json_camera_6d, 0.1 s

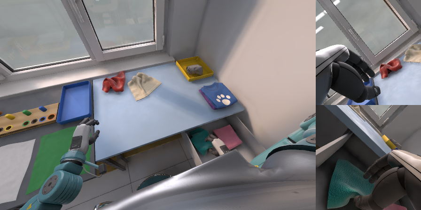R 290 228 644, -8 27 96, -23 -94 25, 41, tips 15 19 125, 21 74 126, 4 75 126. L -263 99 488, -4 -7 100, 18 98 8, 21, tips 15 -29 124, 21 -65 125, 4 -65 125. Base. Head -20 54. Camera 1308, 0 -58 -81
{"right": {"position": [0.290, 0.228, 0.644], "rotation": [-0.969, 0.203, -0.142, -0.233, -0.941, 0.246], "gripper": 0.041, "thumb": [0.015, 0.019, 0.125], "index": [0.021, 0.074, 0.126], "middle": [0.004, 0.075, 0.126]}, "left": {"position": [-0.263, 0.099, 0.488], "rotation": [0.984, -0.179, 0.026, 0.177, 0.981, 0.075], "gripper": 0.021, "thumb": [0.015, -0.029, 0.124], "index": [0.021, -0.065, 0.125], "middle": [0.004, -0.065, 0.125]}, "base": [0.000, 0.000, 0.000], "head": [-0.351, 0.951]}

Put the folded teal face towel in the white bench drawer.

{"right": {"position": [0.292, 0.206, 0.622], "rotation": [-0.955, 0.240, -0.173, -0.284, -0.906, 0.315], "gripper": 0.040, "thumb": [0.015, 0.019, 0.125], "index": [0.021, 0.074, 0.126], "middle": [0.004, 0.075, 0.126]}, "left": {"position": [-0.263, 0.098, 0.488], "rotation": [0.983, -0.179, 0.026, 0.177, 0.981, 0.075], "gripper": 0.021, "thumb": [0.015, -0.029, 0.124], "index": [0.021, -0.065, 0.125], "middle": [0.004, -0.066, 0.125]}, "base": [0.000, 0.000, 0.000], "head": [-0.350, 0.951]}
